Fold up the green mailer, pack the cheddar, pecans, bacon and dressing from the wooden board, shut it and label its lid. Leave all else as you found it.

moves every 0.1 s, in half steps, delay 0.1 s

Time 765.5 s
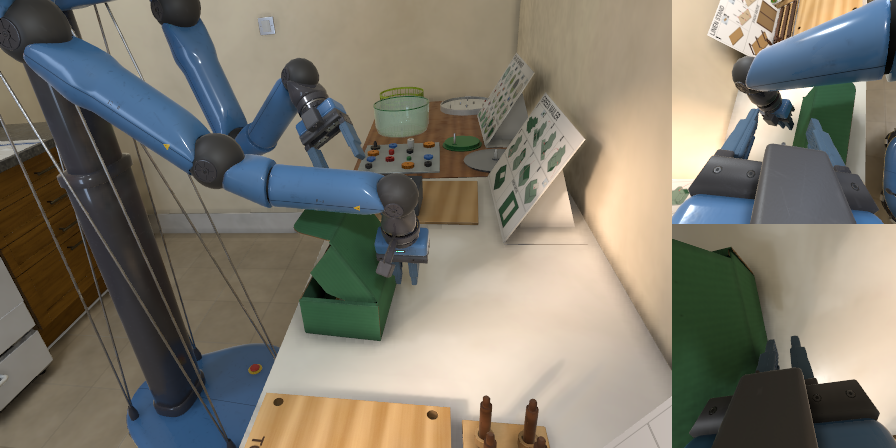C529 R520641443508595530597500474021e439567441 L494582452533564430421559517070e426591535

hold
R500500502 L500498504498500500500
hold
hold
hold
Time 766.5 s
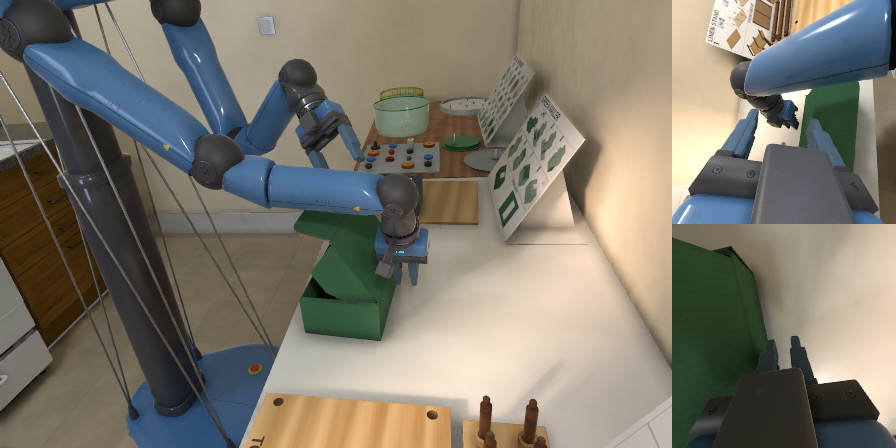C529 R520641443508595530597500474021e439567441 L495582451534564431424562520070e426591535

hold
R500500502 L475524509
R500500504498500500500 L453548515
R499500506 L456552517
R497498506 L465548512
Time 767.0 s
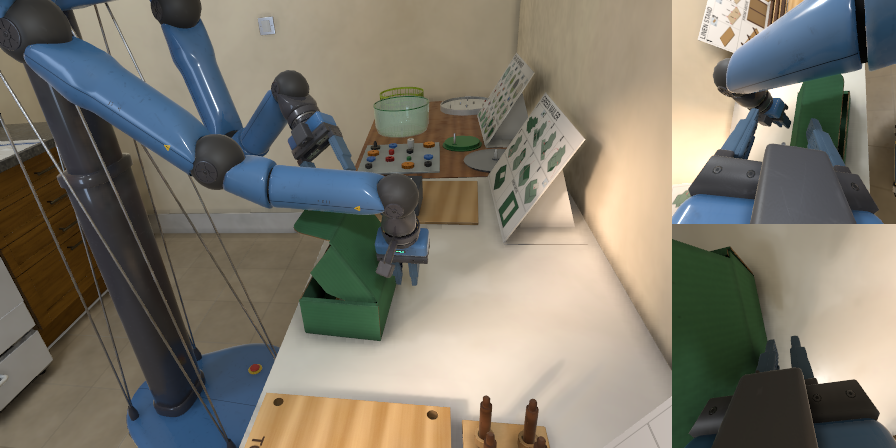C529 R521641444508595530597500474021e439567441 L488589453534564431424562521070e421593539

R491500505 L467552510
R486500504 L465556510
R484500502 L465556510
R486500504 L469554508
L481546506500500496500
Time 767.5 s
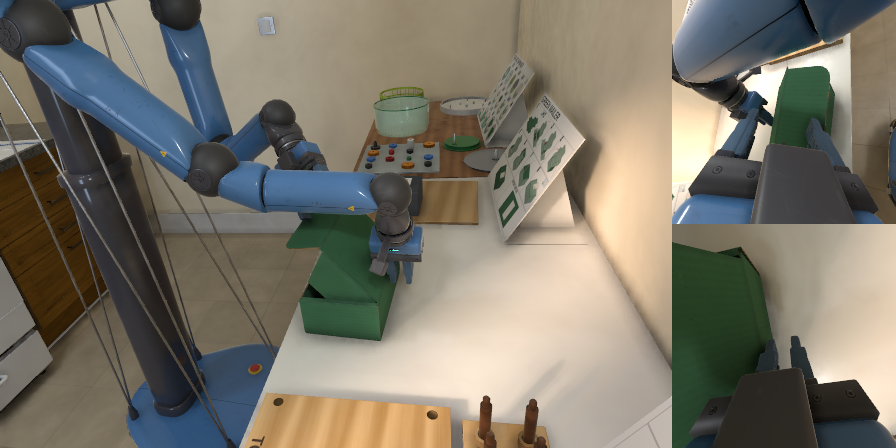C529 R518641445508595529597500474021e436571442 L479604456534564431424562520070e409597548

L492538503499500492500
R500498500 L500538500499500488500
L508538499496500484500
L514534496496500482500
L520528496496500482500
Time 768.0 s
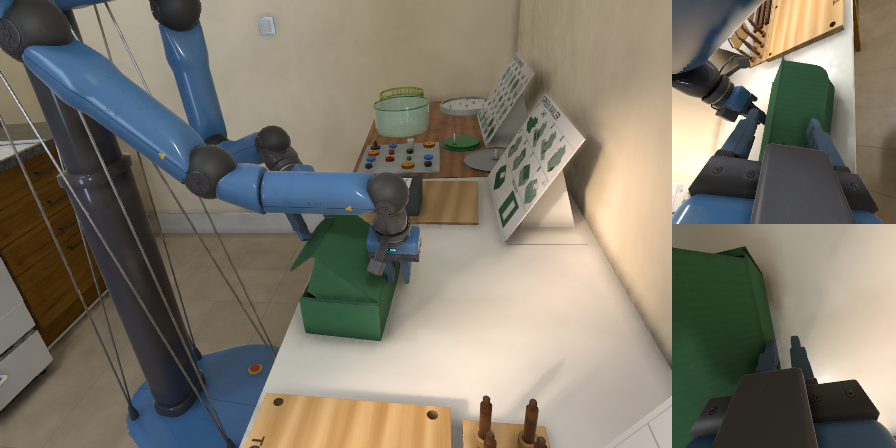C529 R517641445508595529597500474021e434572442 L478615456540559430431570519070e403598555

L524524495496500482500
L524520495496500482480
L510520499
L496522500500498496470
L490526501
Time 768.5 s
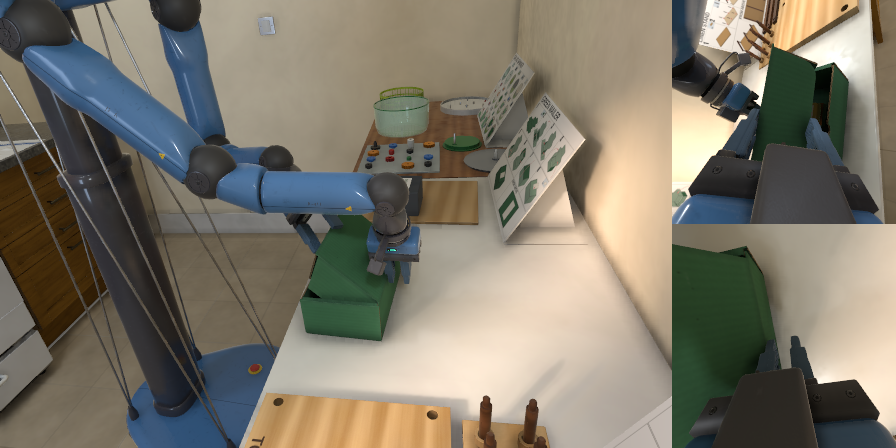C529 R517641445508595529597500474021e434572442 L482620455547551428440578517068e402598556

L488530503500500500483
L492530503
L494528503500500500509
L490520503
L484516504500500500519
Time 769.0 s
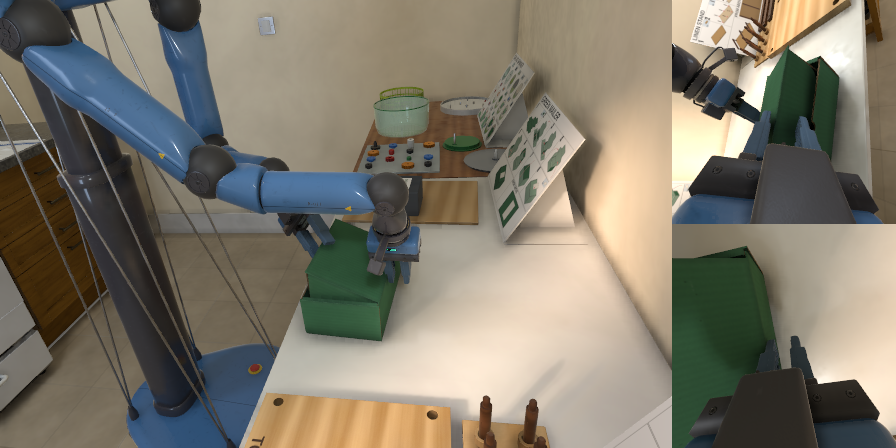C529 R517641445508595529597500474020e434572442 L479628456547550428441579516038e399598559

L484524504
L486534504
L488540503
L492540501
L496536500
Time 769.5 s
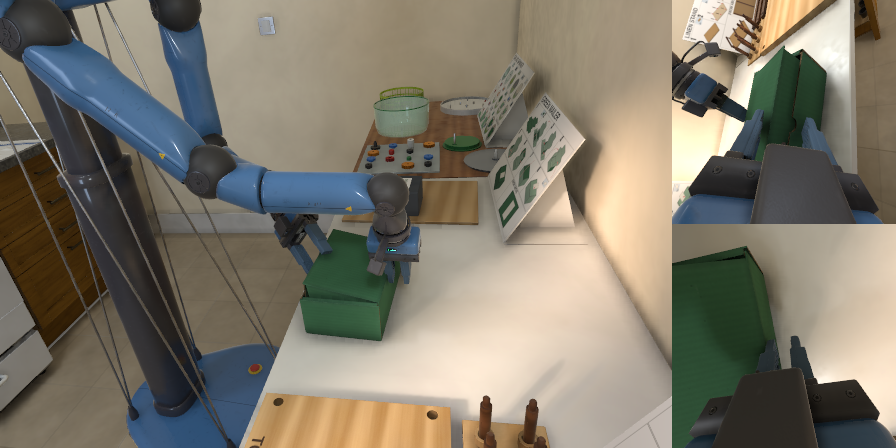C529 R517641445508595529597500474020e434572442 L476635457548550428441579516057e398598561

L498530500
L498520500
L500512500
hold
hold
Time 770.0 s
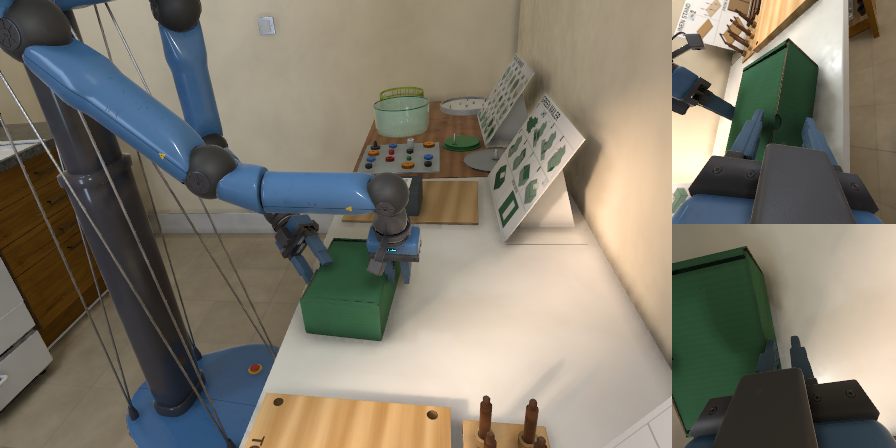C529 R517641445508595529597500474021e434572442 L475642457548550428441579516057e398598560

hold
R505454487498504500500 L492448503
R505414471496510500539 L493402511496498504482
R469434443492524501500 L520414538484488520500
R430476417488538501500 L552448567472478537500
R413498405486544500500 L570474583463474546500
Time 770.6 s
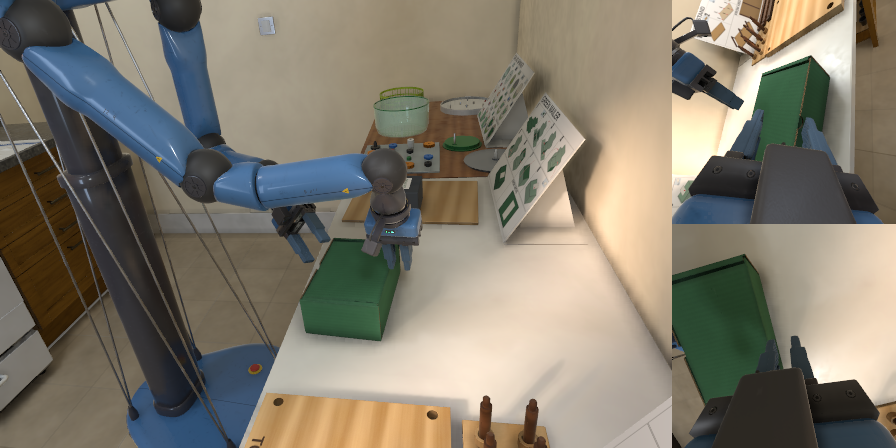C529 R515629438511596525594499465023e431575441 L476628461547550427435575510051e396598563

R411506403484544500500 L573490590457470551500
R409510404484544502500 L567496597456468553500
R411508403484544502500 L562498604456468553500
R408506402484546502500 L556498608456466555500
R413506409486542502500 L548498609454466557500
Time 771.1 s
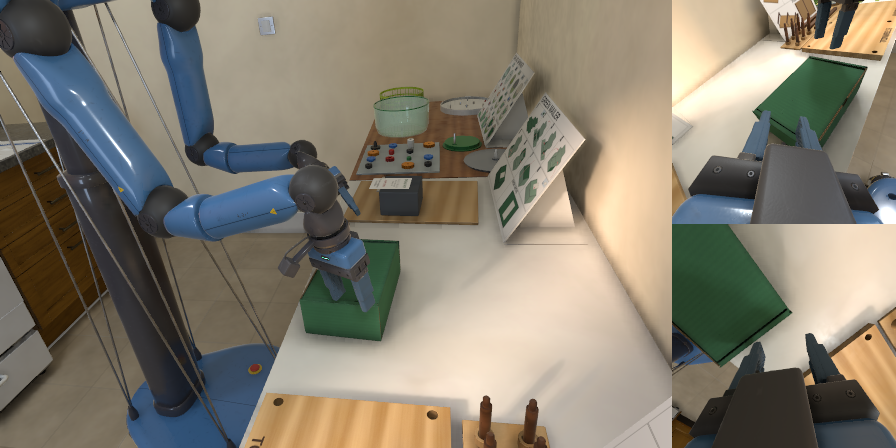C529 R493630414517598508574492433060e409589439 L493624483545543422412537470038e393598561

R445504444490526501500 L541498612452466558500
R482502480 L535500613452464560500
R498500496498502502500 L529500613452464560500
L521502614452464560500
L513500615452466560500
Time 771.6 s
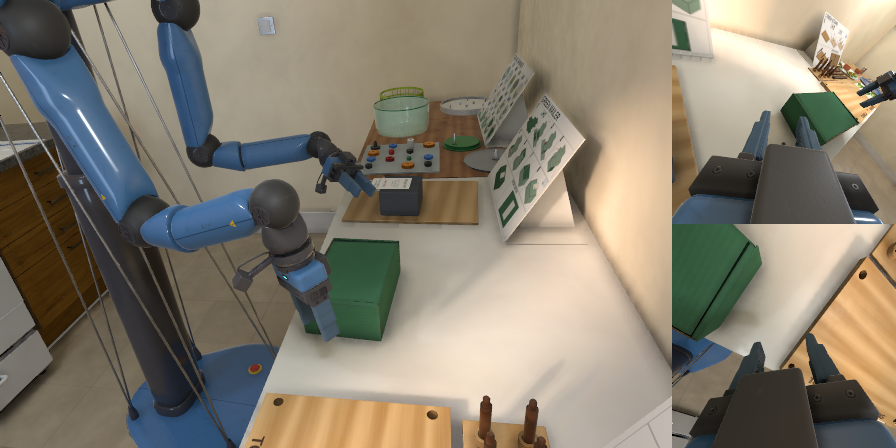C529 R479631399517598495556486418060e401592439 L505623517552532420430462440038e395598558

L507500614452466560500
L499500615453466562500
L491502616453466562500
L485502616453464562500
L479508615452466560500
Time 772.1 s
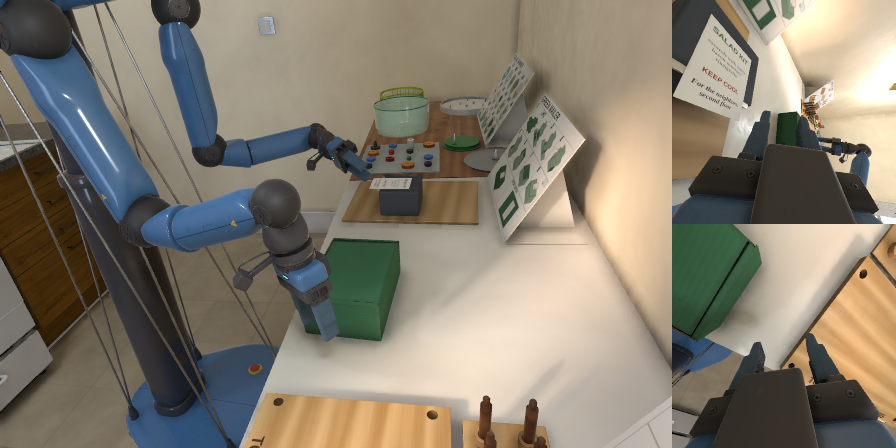C529 R479631399516599495556486418060e401592439 L506622549560527425486411456038e399598558

L477530601458470553500
L479550581467476544500
L487538546483486526500
L496516515495494509500
hold
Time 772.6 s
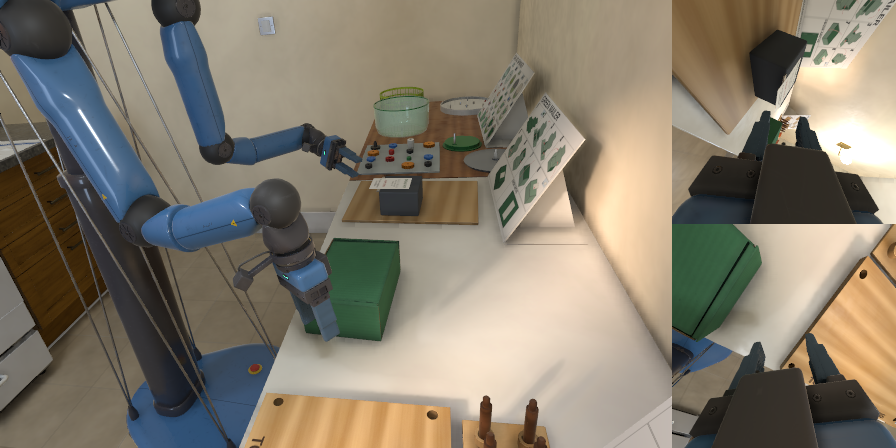C529 R479630399516599495556486418060e401592439 L500629573566529431532406491038e403598561

hold
hold
hold
L522514467500498502500
L545526437500496500500
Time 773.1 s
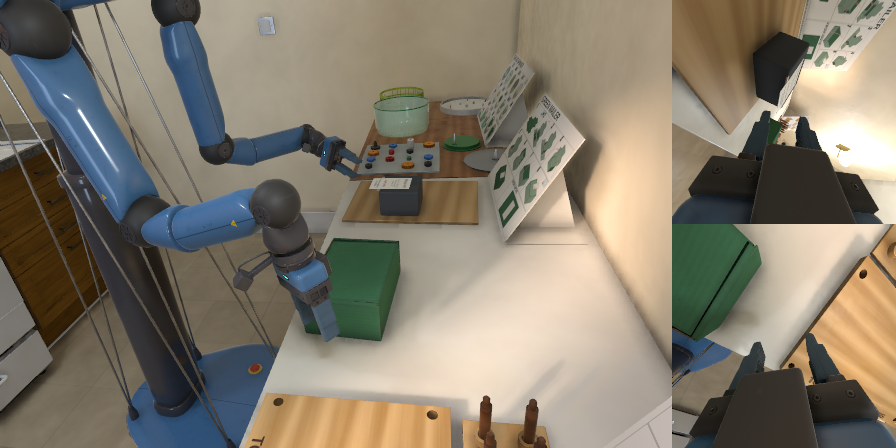C529 R479631399516599495556486418060e401592439 L500630573567529431533406491038e403598561

L549526436
L543520451500498500500
L527510473
hold
hold
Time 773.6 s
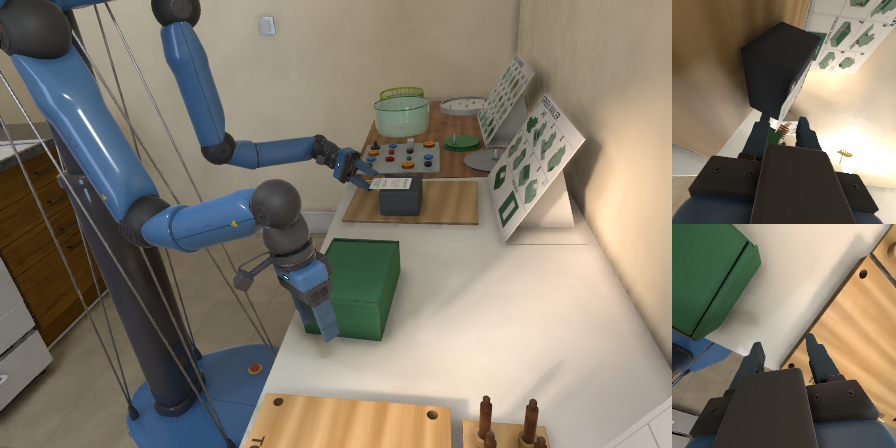C529 R479631399516599495556486418060e401592439 L511636560568530433533406492038e405598561

L498498500500500500462
hold
hold
hold
hold
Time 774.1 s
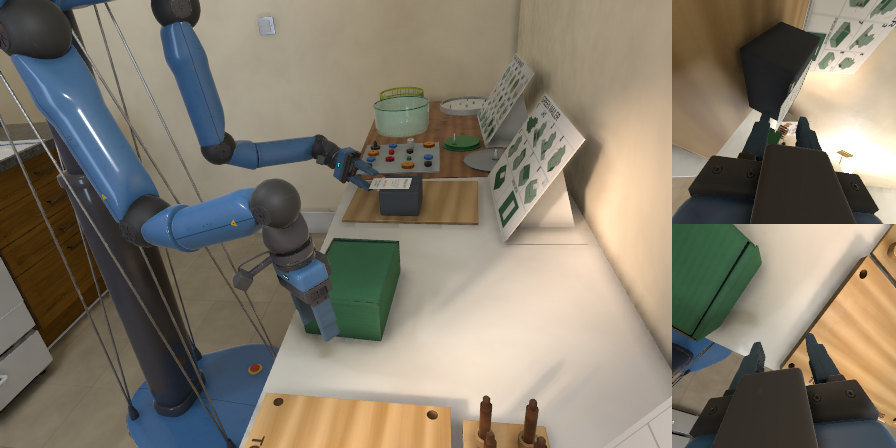C529 R479631399516599495556486418060e401592439 L511635560568530433533406492036e404598561

hold
hold
hold
hold
hold
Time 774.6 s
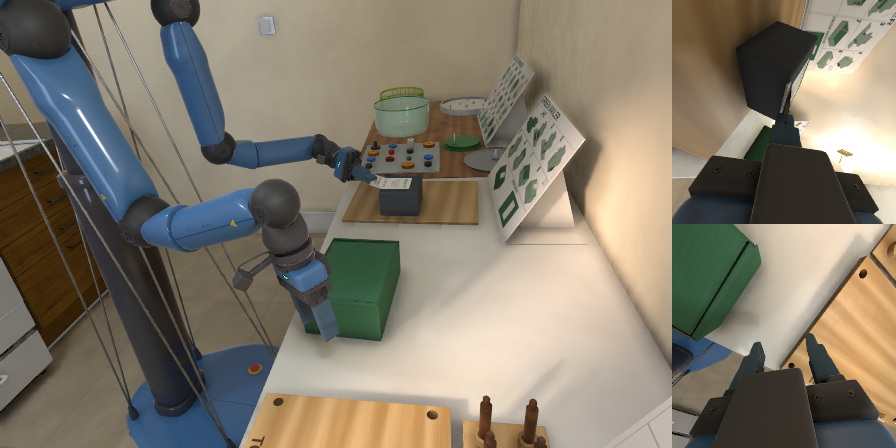C529 R479631399517598495556486418060e401592439 L511635560568529433532406492000e405598561

L502484500
L504460500
L508446499
L508448497
L508448497
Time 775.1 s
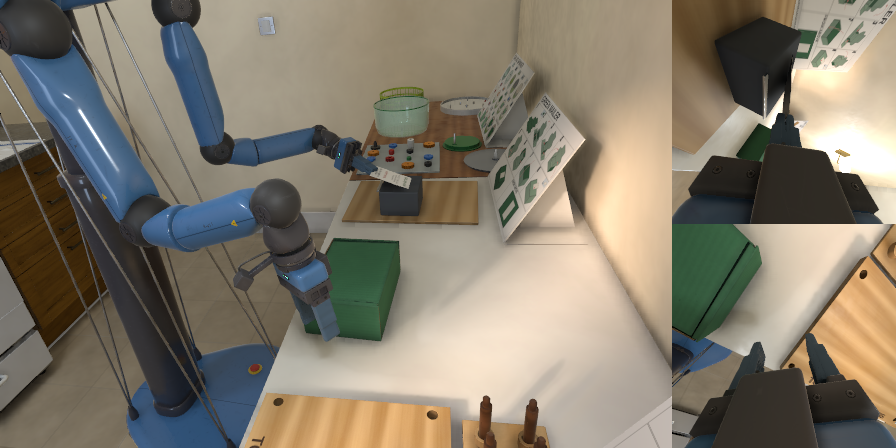C529 R479631399516599495556486418060e401592439 L513626560568530433533406492000e404598560

L511448491
L517454456500500504500
L519462415501502508500
L518478393503502508500
L515492384503500508500
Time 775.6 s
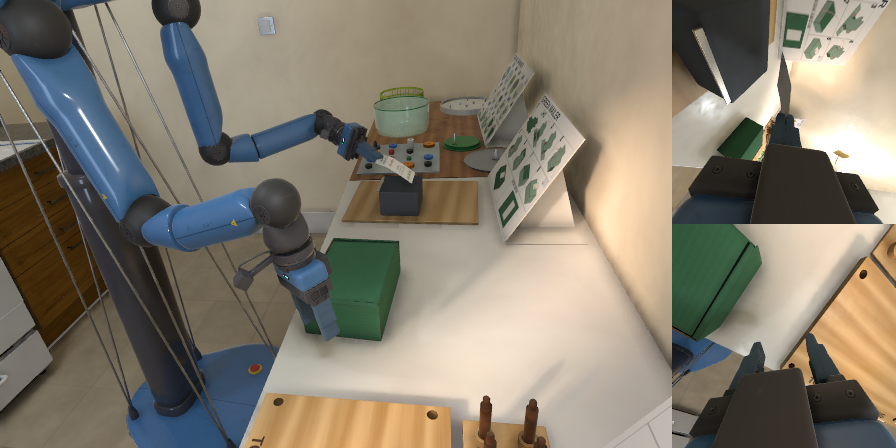C529 R479630399516599495556486418060e401592439 L517614547566533433537407491000e403598559

L509496380501500508500
L503498381501502510500
L497498380501502510500
L491498380503502508500
L483496381503500508500
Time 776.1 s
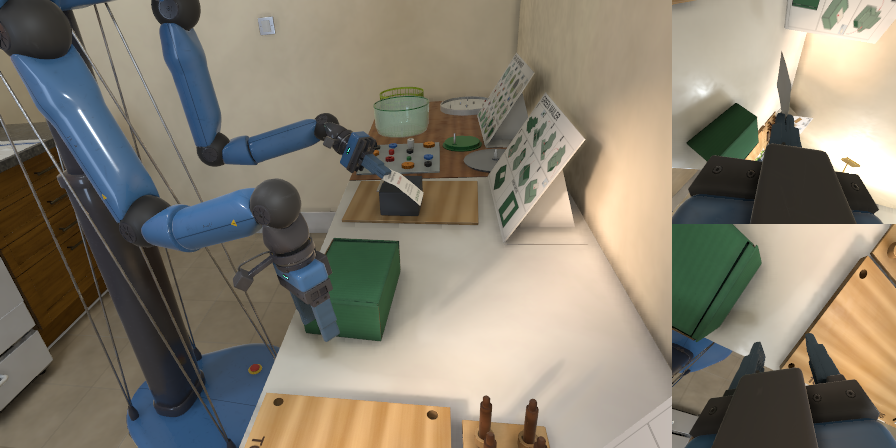C529 R479631399516599495556486418060e401592439 L518614514562540433545411489000e402598558

L477496382501500510500
L469498383501502510500
L463500383503502508500
L457500386503502508500
L451498389501502510500
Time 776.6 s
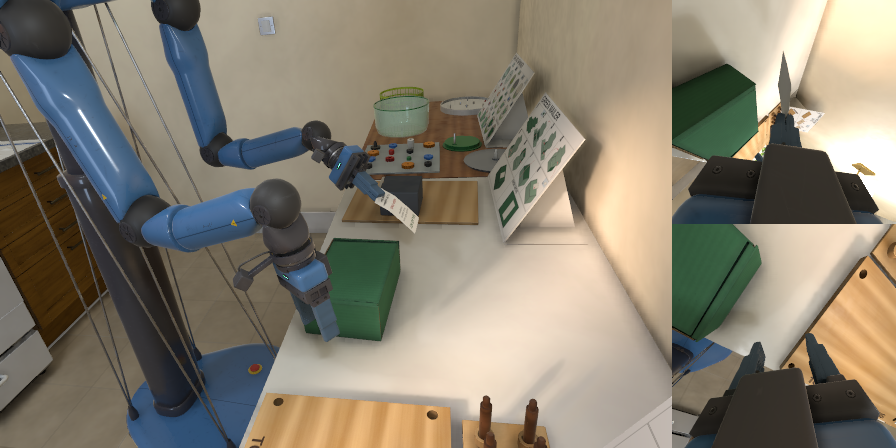C529 R479631399516599495556486418060e401592439 L510613481559547434552416486000e405598556

L444498394501502510500
L438498396501502508500
L432498399501502508500
L435498407503502508500
L460498444
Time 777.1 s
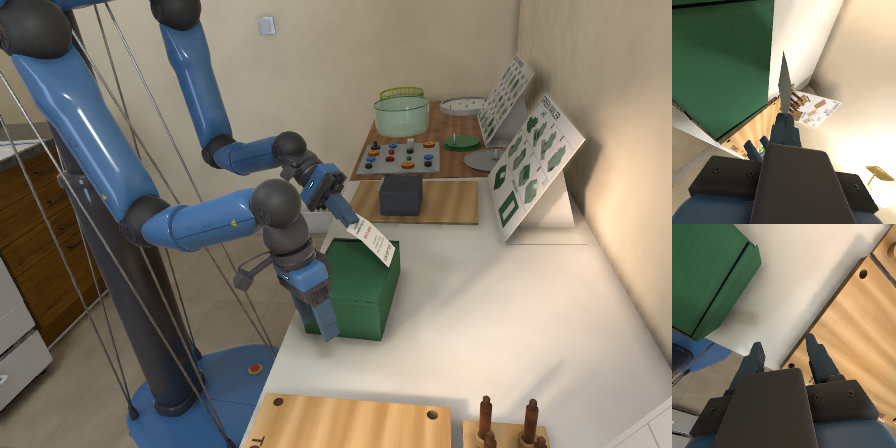C529 R479631399516599495556486418060e401592439 L494612452554552434558420484000e409597549

L486498483
hold
hold
hold
hold
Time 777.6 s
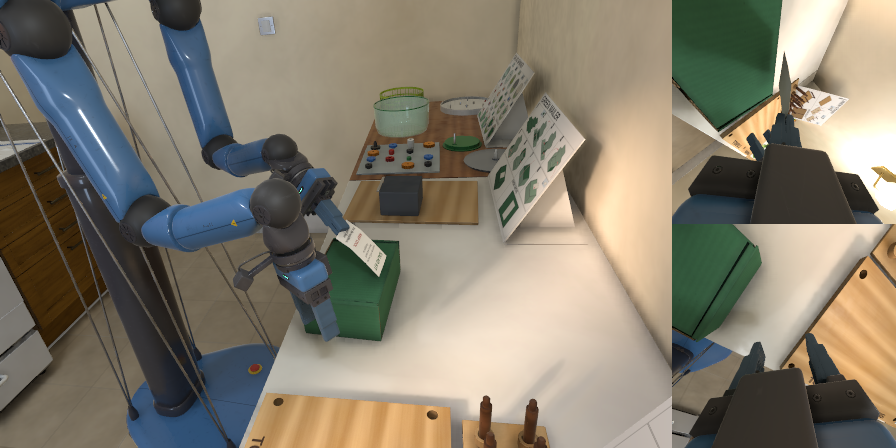C529 R479631399516599495556486418060e401592439 L491612448553553434559421483000e410597546

L482530504500502500500
L465560508
L459566511
R500498502 L465558512
L473552509
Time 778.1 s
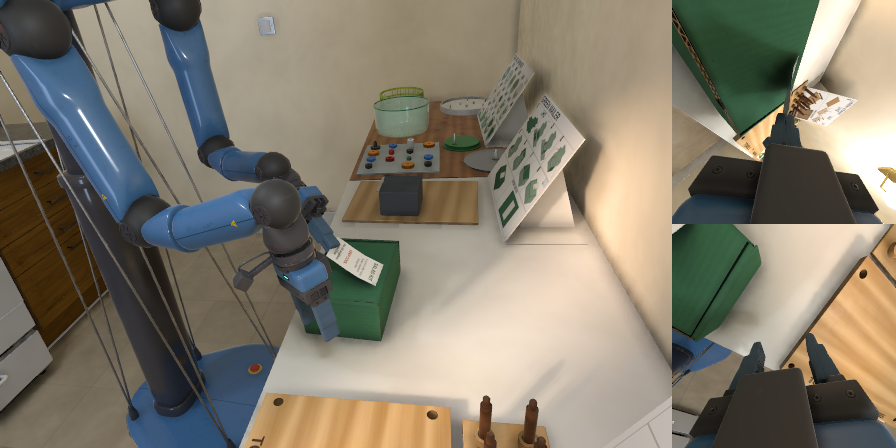C529 R479631399516599495556486418060e401592439 L484624449552554434559421483000e405597551

L482542504
L492530501
L498516500
hold
L498500500500502500512
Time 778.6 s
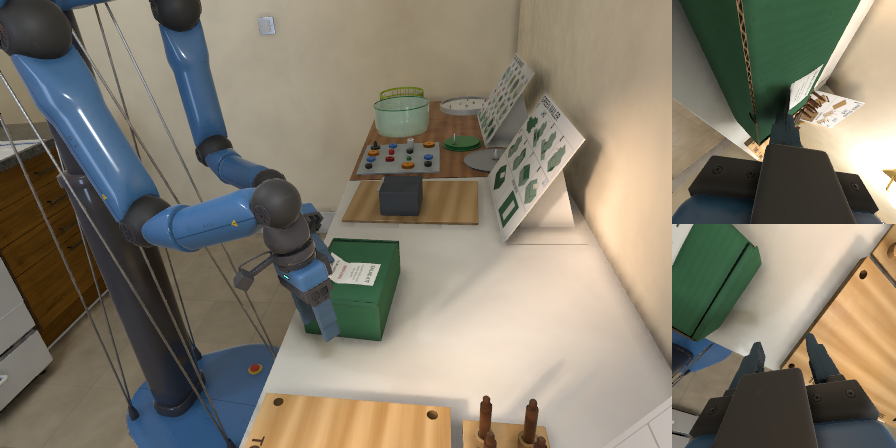C529 R479631399516599495556486418060e401592439 L481632450552553434559421483000e403598554

hold
hold
hold
hold
hold
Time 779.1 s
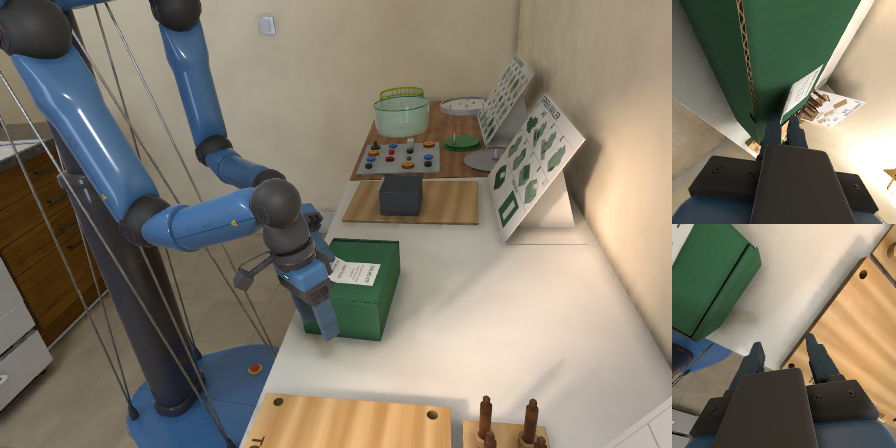C529 R479631399516599495556486418060e401592439 L481632450552553433559421483012e403598554

L481492506
L463484512
L453482513
L457482511
L475490507
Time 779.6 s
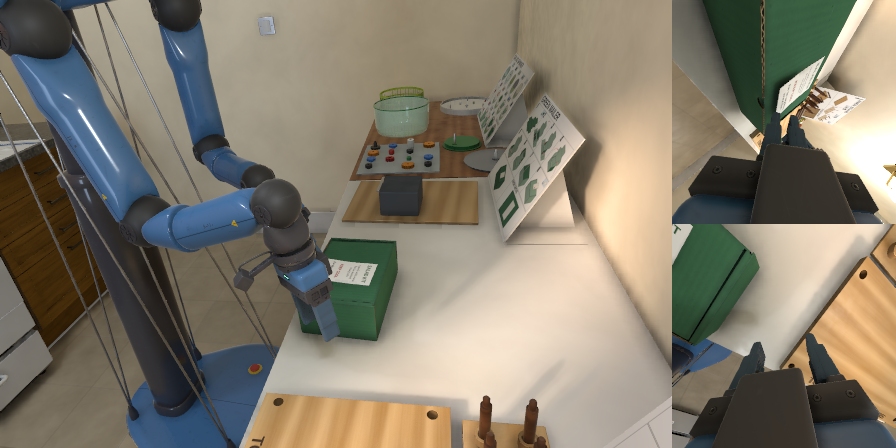C529 R479631399516599495556486418060e401592439 L474630452552553433559421483012e400598558

hold
hold
L502500500
L504498500502496502488
L525492491523480507500
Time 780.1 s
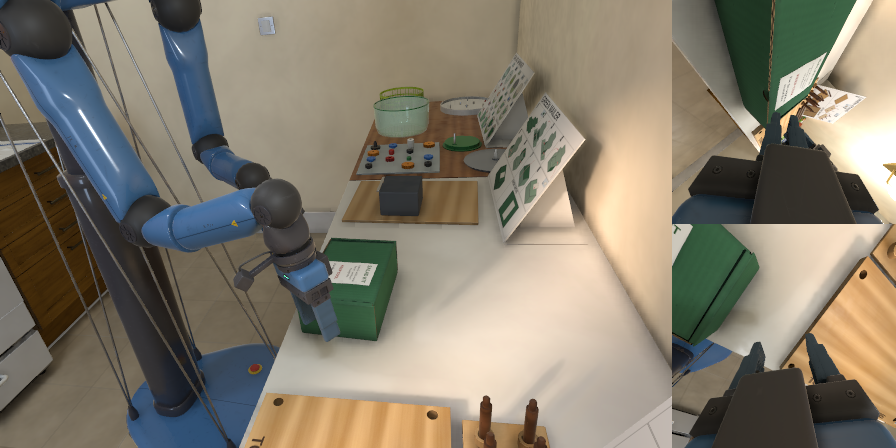C529 R479631399516599495556486418060e401592439 L471629453552553433559421482012e399598560

L550486482544464513500
L574484476550456515500
L594490473550456515500
L599510471535470510500
L596536473517486504500
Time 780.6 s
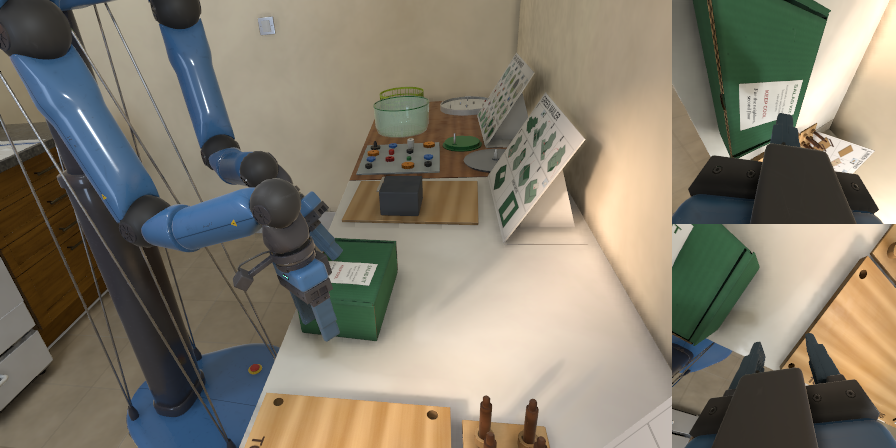C529 R479631399516599495556486418060e401592439 L490626447560577478574436478000e414593533

L569546484504496502500
L530534495
L502524502
L496522500
L498518500
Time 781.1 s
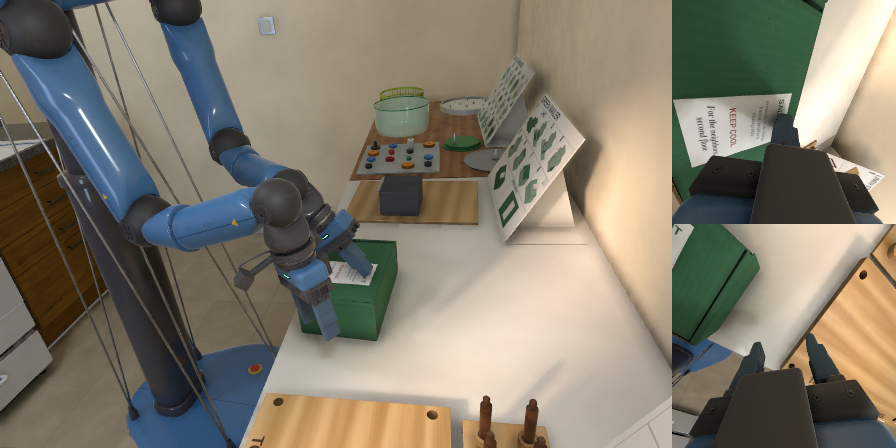C529 R479630400516599495556486418060e401592439 L501636445559579483575438478000e423587522

L498516500
L498504500
L498484500
L477474507
L443480516
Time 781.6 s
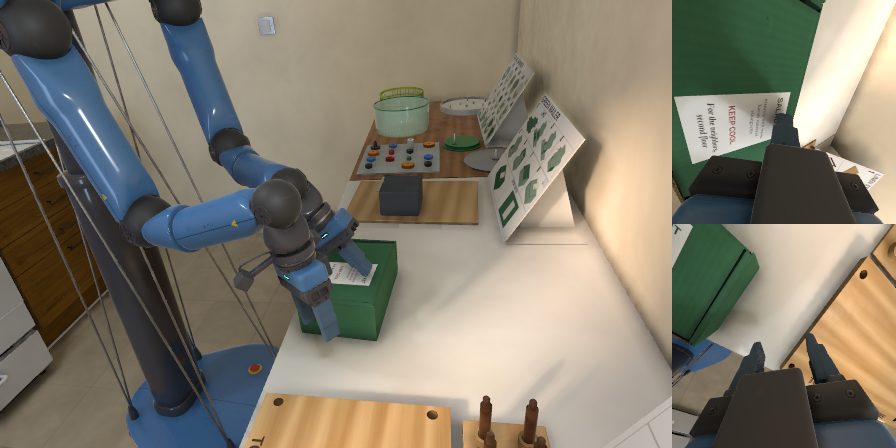C529 R479631399516599495556487418060e401592439 L501634444559579483575438478000e423587522

L442500519
L473514509
L494524501
L502530498
L502522500
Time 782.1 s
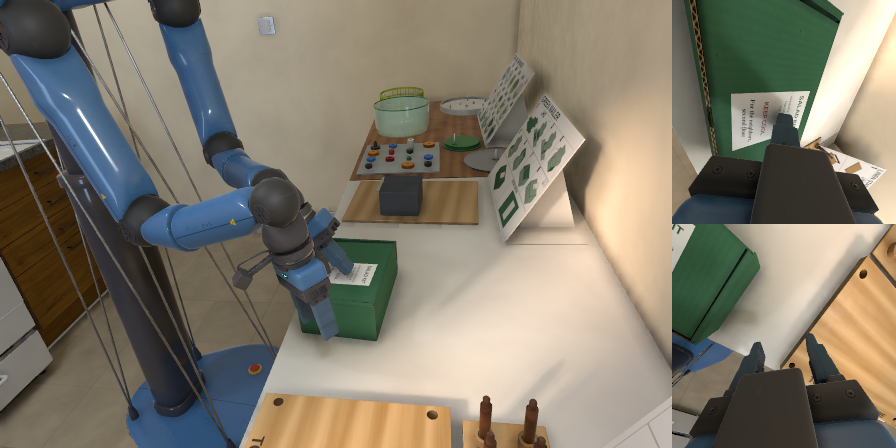C529 R479630399517598495556486418060e401592439 L492635447559579483575438478000e418590527

hold
L500502502
L500480502
L479472506
L445480516
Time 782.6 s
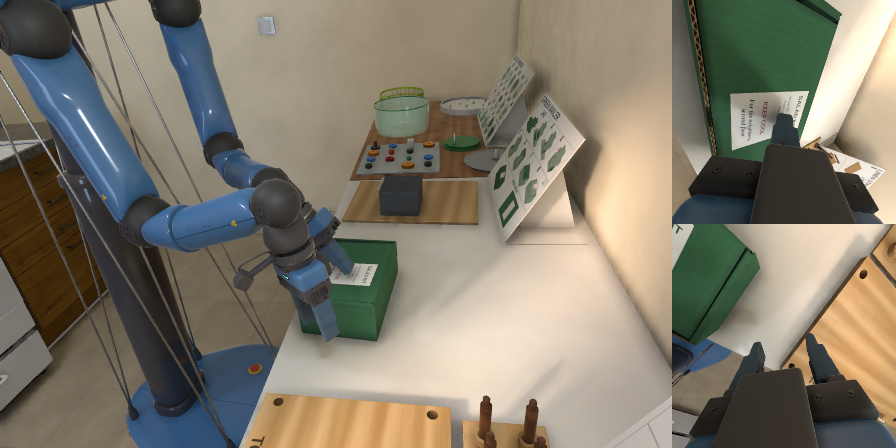C529 R479631399516599495556486418060e401592439 L492633447559579483575438478000e418590527

L444500518
L471514509
L492524501
L502530500
L502522500
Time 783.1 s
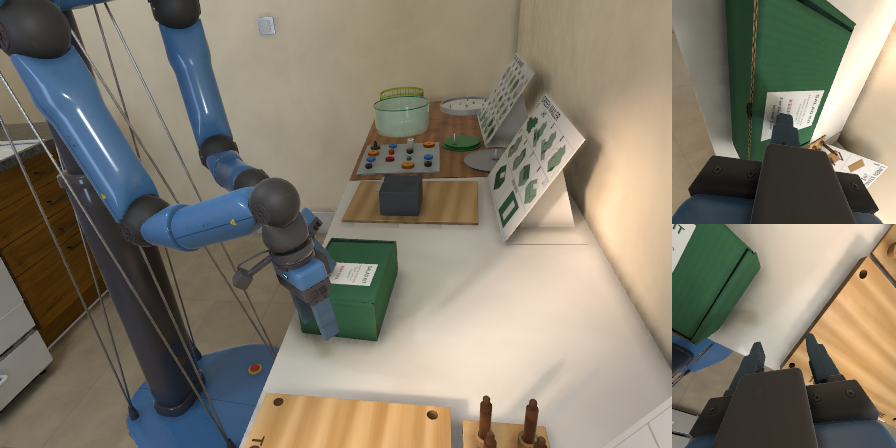C529 R479630399517598495556486418060e401592439 L483636450559579483575438478000e413593531

L500512502
hold
hold
hold
L486470516502500502540
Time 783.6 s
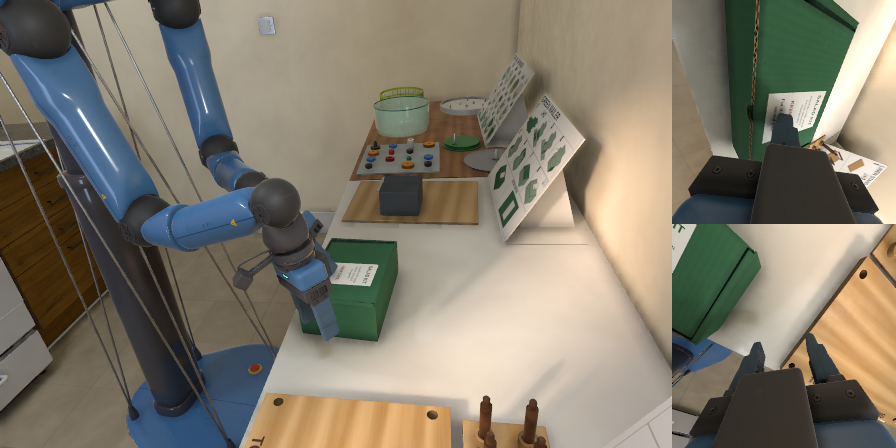C529 R479630399517598495556486418060e401592439 L483636449560578482575437478000e413593531

L469430530502500502540
L453414544500500502540
L438424557500500502540
L433428564500500500539
L438434561
